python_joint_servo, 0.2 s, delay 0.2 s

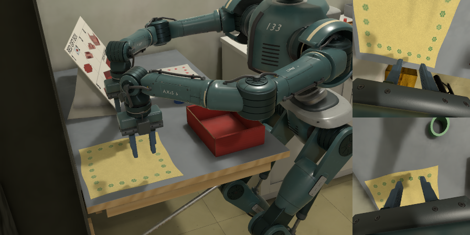R joints 83 22 -78 76 -99 98 -35, 541 -107 872, 0 0 -100, -100 6 0, 41. L joints 89 23 -88 70 89 -91 -45, 559 118 871, -1 -1 -100, -100 5 1, 39. Torso joints 301. Base. Camera 785 1030 1488, -29 -82 -49, -93 37 -7
right.servo_j([1.445, 0.390, -1.353, 1.318, -1.726, 1.708, -0.610])
right.gripper.move(0.041)
left.servo_j([1.553, 0.393, -1.528, 1.226, 1.557, -1.593, -0.791])
left.gripper.move(0.039)
torso.move(0.301)
base.move(0.000, 0.000, 0.000)

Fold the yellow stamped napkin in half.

right.servo_j([1.400, 0.269, -1.395, 1.055, -1.781, 1.595, -0.782])
left.servo_j([1.473, 0.314, -1.543, 1.000, 1.500, -1.511, -0.911])
